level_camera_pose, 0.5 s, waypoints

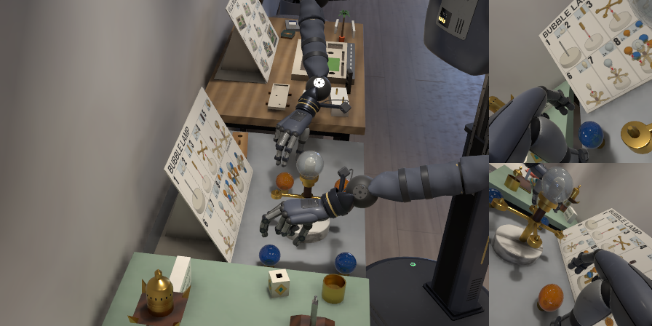R 147 966 1519, -19 94 -28, -53 -34 -78, 84, tips 15 -3 125, 24 96 125, 6 96 126, -10 40 66, -21 39 59. L 107 966 1185, -38 93 0, 93 38 -1, 64, tips 15 -7 125, 24 -86 125, 6 -86 125, -10 -40 66, -21 -39 60. Camera 1864, 1 54 84, 100 -2 0
R537742630481594472447466422084t500500500i500500500m500500500r500500500l500500500 L527741546462593500593538499064t500500500i500500500m500500500r500500500l500500500

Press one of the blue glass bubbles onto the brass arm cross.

Rt500499500 L525747547462593501593538499064
